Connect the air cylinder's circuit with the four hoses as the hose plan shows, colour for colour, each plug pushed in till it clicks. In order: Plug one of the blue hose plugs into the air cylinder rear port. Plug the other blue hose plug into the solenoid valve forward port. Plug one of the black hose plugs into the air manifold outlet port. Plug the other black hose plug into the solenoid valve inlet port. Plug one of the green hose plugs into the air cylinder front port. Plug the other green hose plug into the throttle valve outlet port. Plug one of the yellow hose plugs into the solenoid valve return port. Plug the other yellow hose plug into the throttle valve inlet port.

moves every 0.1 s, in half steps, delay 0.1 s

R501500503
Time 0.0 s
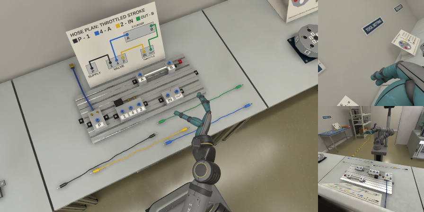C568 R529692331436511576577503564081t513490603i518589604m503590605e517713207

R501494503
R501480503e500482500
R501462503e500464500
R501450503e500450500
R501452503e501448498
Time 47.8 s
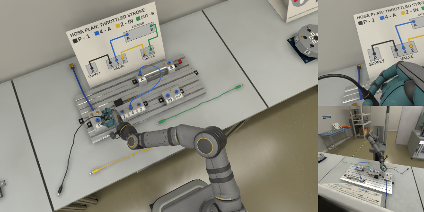C568 R445774348412547510508493599001t514529590i516548592m506538553e548710306

R467514505494510534500
R478514504496508522500
hold
R498502501
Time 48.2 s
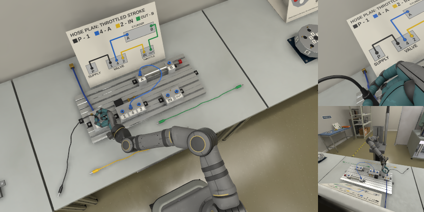C568 R438775349405528515515499599001t514529590i516547592m506538553e544722308

hold
hold
R500502500
R501506498
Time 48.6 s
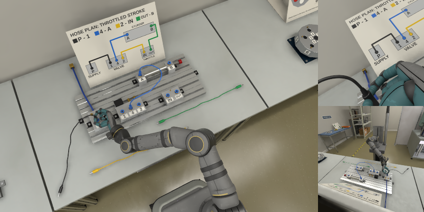C568 R438776349405526516516500599001t514529590i516548592m506538553e544723308

R501510498
R501510498
R500510500
R500510500
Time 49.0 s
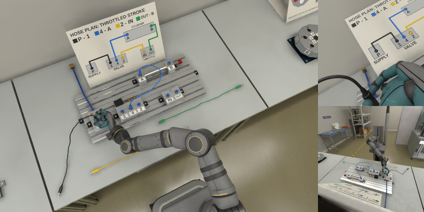C568 R437777349405526515516500599001t514529590i516548592m506538553e543724308

R502508501
R502504501t504513494i503485489
hold
hold
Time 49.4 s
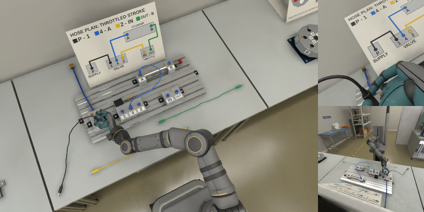C568 R437779349405526516516500599001t514529590i516548592m506538553e543725308

hold
R502502501
R504504501t503519490i505480484
R504510499t504523486i506478480
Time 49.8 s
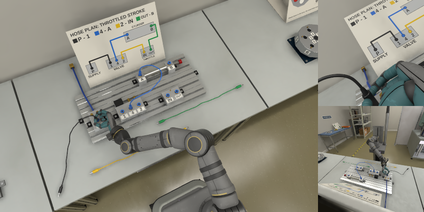C568 R437779349405526516516500599002t515529590i515547592m506538553e543725308

R504514499t504524485i506477479
R503518497
R502522494t504523486
R502522494
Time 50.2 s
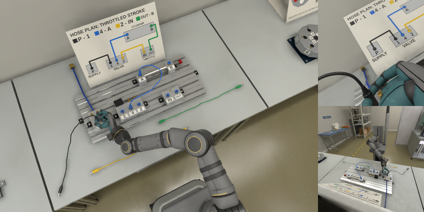C568 R438780349405526516516500599001t515529589i516548592m506538553e543726309

R500526492
R500530492
R501532490t502523484i505476480
hold
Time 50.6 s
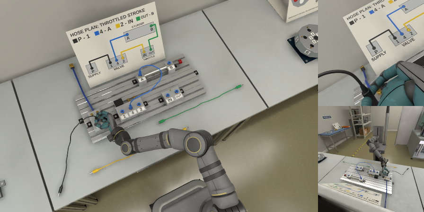C568 R438781349405525516517499599000t518530589i516548592m506538553e542727309

hold
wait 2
R499510496498498499500
R501502498500500500500t500517489i504480486
Rt500506497i501492496
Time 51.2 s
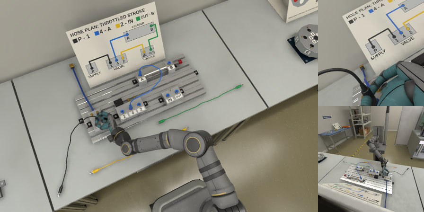C568 R438783349405526516516499599000t518531589i516549592m506538553e542728309

R501502498t500499500i500500501
Ri500501500
Rt500498500i500501500
Rt500498500i500501499
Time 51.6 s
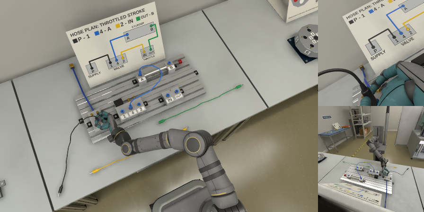C568 R438783349405526516517499599003t518529589i515551594m506538553e542728309

Rt500494500i500505498m500500501
Rt498492501i499508498m500499505
Rt497494501i498508498m500500505
Rt497497501i499503500m500500505
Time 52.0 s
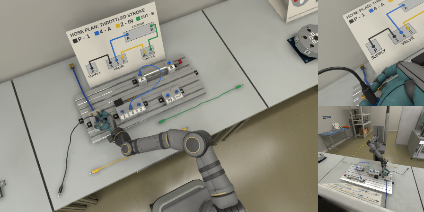C568 R438783348405526516516499599012t517523590i515557592m506537555e542728309

R504498501m500500505
R511498499i500498500
R520498497t499500500m500500503
R530496496i500499500
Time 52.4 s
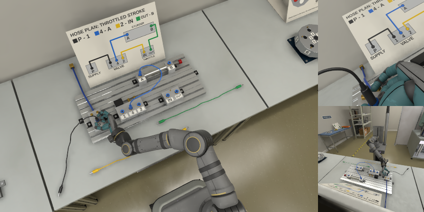C568 R439783348405526516516499599014t515521590i514558591m506537561e542728309

R537492496500498500500m500500501
R530478490503494497500
R520462483506488493500
R507452475510478488500
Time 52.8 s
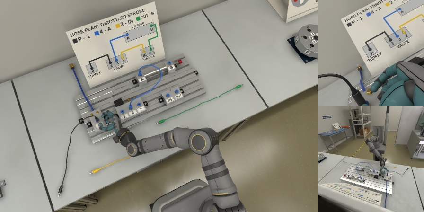C568 R444781347405526515515498599014t514521590i514558592m505537562e547725310

R499450468513470483500
R491454460514466479500
R483460451517462478500
R477468443517462476500e504458485
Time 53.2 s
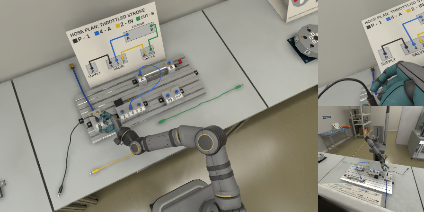C568 R443773340407535501497489599014t514521590i514558592m505537562e550715308

R470476439517462476500
R465480434517462478500
R460486428517462478500
R456492423517462478500
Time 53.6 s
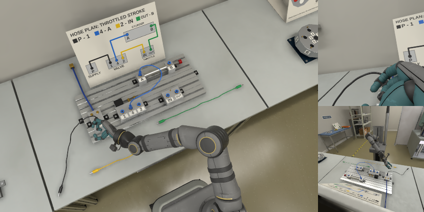C568 R438769329414549485472481594014t514521590i514558592m505537562e550708305

R452498420517462476500
R451504419515462477500
R449508419515462477500
R449512419517464478500
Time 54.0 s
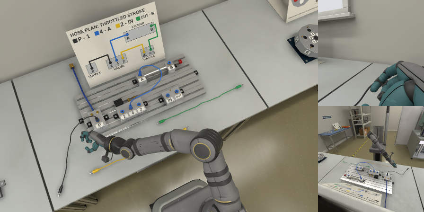C568 R430770314427562472449478583014t514521590i514558592m505537562e544704301

R447516418517464476500
R447522418517464478500
R447526422517462478500
R450532427517462478500
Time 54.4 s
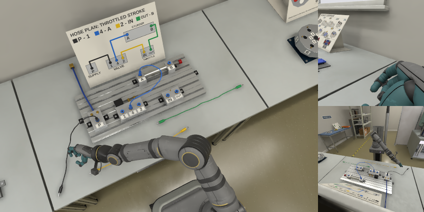C568 R421773300444575464429479567014t514521590i514558592m505537562e534703295

R452534430517462476500
R455538433517464476500
R458540438517464478500
R464544446517464478500
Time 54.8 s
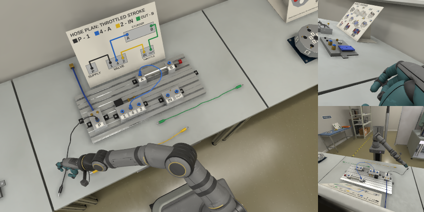C568 R413780287464585462413484547014t514521590i514558592m505537562e524708290

R467546455517462478500
R473548465517462478500
R477548472517464478500
R487546482513472483500
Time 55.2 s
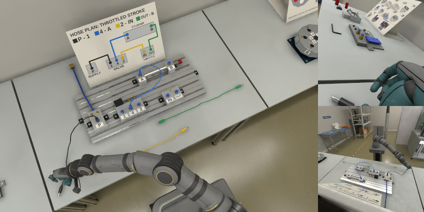C568 R407789279485593465403493524014t514521590i514558592m505537562e514719285

R493538490510480486500
R499522496506488493500
hold
R502502501
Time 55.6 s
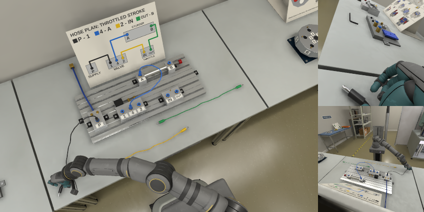C568 R406795278496595469401500512014t514521590i514558592m505537562e509729279

hold
hold
R495502494500508500500
R493508490498512499500
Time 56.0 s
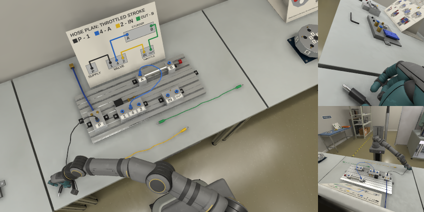C568 R406796278496595470401500512014t514521590i514558592m505537562e509730279

R492516485498512499500
R496522486t500502500i500497500
R498520491t500505500i500495500
R501514496
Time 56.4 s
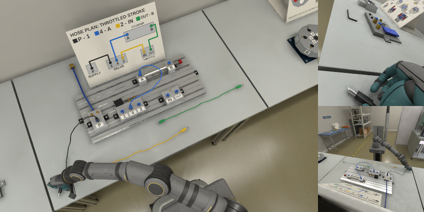C568 R405799275495595469402501518012t514522590i514556592m506537562e508730277

Ri500495500
Ri500495500
R502500501t500501500i500495500
Rt500502500i500495500
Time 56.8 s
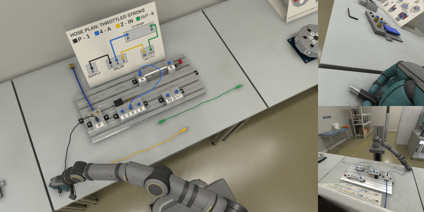C568 R405800275495595469402500518005t514526590i515551592m506537562e507731277

Rt500499500i500499500
Rt501508496i502491495m500500499
Rt503518489i504483487m500500497
Rt504524484i506479482
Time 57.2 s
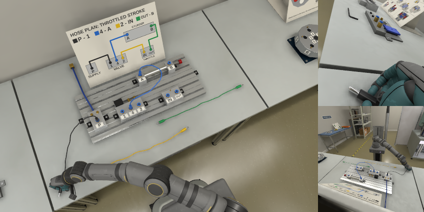C568 R405800275495595469402500518003t514527590i516547591m506537562e507731277

Ri505480484m500500497
Rt503524485i505478483m500500497
hold
Rm500500497
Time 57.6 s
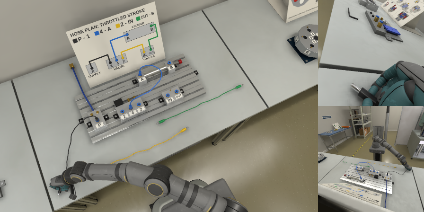C568 R405800275495595469402500518001t515529590i516547591m506537558e507731277

hold
R503488503504500499500t503520487i505480485m500500498
R508472509511500499500t502518489i504482487m500500498
R516458517523498498500t502517490i504483488m500500498
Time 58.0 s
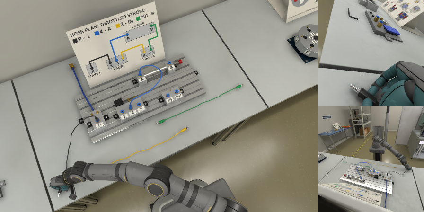C568 R405799275495595471402501518001t515529590i515547592m506537555e507731277

R527452529532498497500t502516491i504484489
R536452542541496495500t502515491m500501498
R545452555543498494500i503485490
R554454566545498494500t501515492
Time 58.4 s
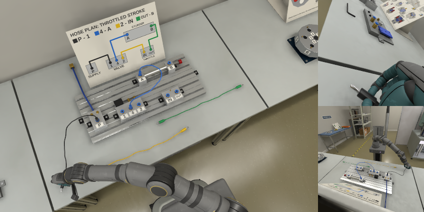C568 R409792281497599490401499516001t515528590i515547592m506538553e509719276

R561456576543498494500t501514492
R569458585543498494500i503486490
R573460592543498494500
R577464595545498494500
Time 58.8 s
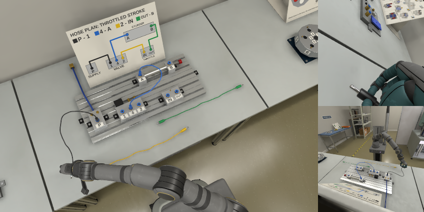C568 R420785295500599516401498515002t515528590i516547592m506538552e514704272

R578466598545496494500
R577470599545496494500
R579474602546498492500
R579478602544498492500
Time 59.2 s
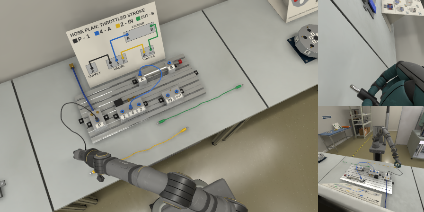C568 R433779313502591542401497511002t515528590i515547591m506538552e519694266

R579480602543498494500
R579482602543498494500
R577482601545498494500i503486491
R573482600547498495500
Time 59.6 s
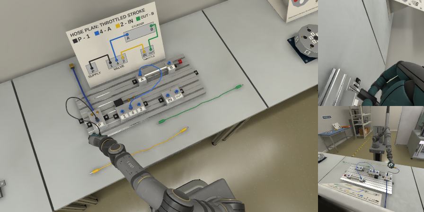C568 R447776331505577564400498510002t515528590i515547591m506538552e516694254

R569484599547498495500
R563488593547498495500e445618451
R557494585547498495500e452632465
R550500573547496495500e461642476
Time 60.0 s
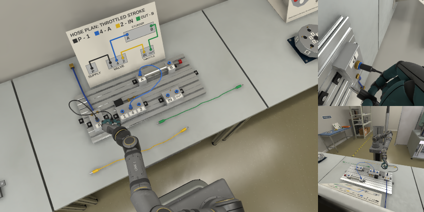C568 R459773348506557582400499508002t515528590i516547591m506538552e507709243

R542506564547496497500e474640488
R534512554540498497500e484626497
R525516543532498497500
R515514527520500497500
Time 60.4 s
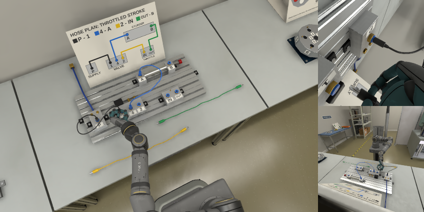C568 R466773359505534594400500505002t515528590i516547591m506538552e501732240

R508510515511500499500
hold
hold
hold
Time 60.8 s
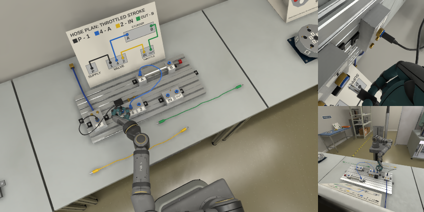C568 R467775362505527596400500505002t515528590i516547591m506538552e501741241

hold
hold
R504500501
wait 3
R501500502
R499504502
R499510502
R499512502
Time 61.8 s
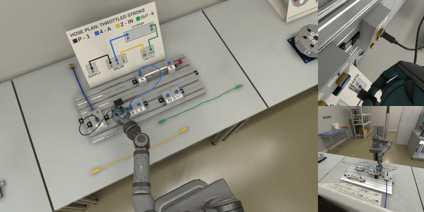C568 R467775362505527596400500505002t515528590i516547591m506538552e501741241

R501510502
R501510502
R502508501
R502506501
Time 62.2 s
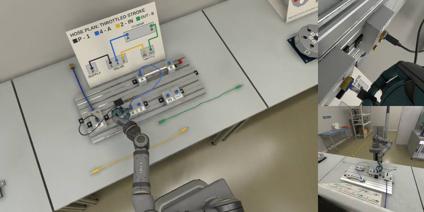C568 R467777362505527596400500505002t515528590i516547591m506538552e501743241

hold
hold
hold
R504508501t503517491i504484489m500500501
R506516502t504523485i505479483
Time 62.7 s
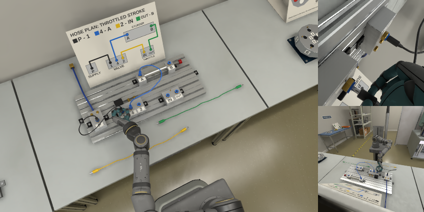C568 R467778362505527596400500505002t514528590i516547592m506538552e501743241

R508520502t504524484i505478482
R510524503t505525483i506477481
R510522503
R510526503
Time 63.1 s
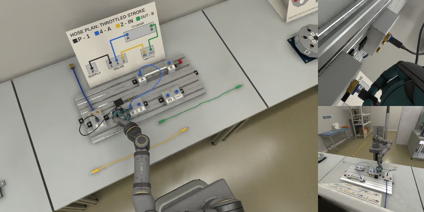C568 R467779362505527596400500505001t514529590i515547592m506538553e502745241

R510530503
R510532503
R510524503
Rt506523483i506475479m500500499
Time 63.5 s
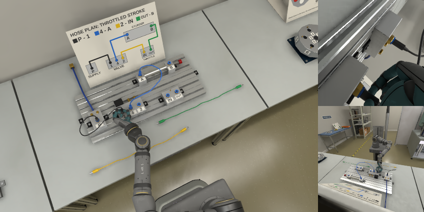C568 R468781362505527596400499505000t512530590i515548592m506538553e502747241

hold
hold
hold
R505510504499500498500
R503504503500500500500t506518488i505479485
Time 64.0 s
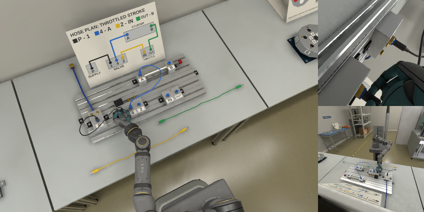C568 R468782361505527596400499505000t510530589i515548593m506538552e502747241

R501502502t502507497i501492496
Rt499500500i500500501
Rt500499500i500501500
R503504503t500498500i500501500
